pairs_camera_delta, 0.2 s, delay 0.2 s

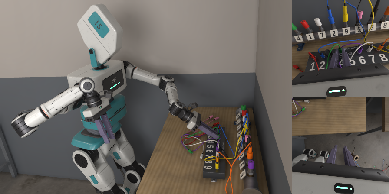R -161 184 1190, 32 91 26, -45 39 -80, 27. L 374 206 1429, 83 55 0, -26 40 -88, 13. Base. Camera 1659, -11 -92 -39

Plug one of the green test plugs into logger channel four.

R: position x=+0 y=+0 z=+0 | L: position x=+1 y=+16 z=+7 grip=-12 | base forward=+0 left=+0 turn_left=+0.0
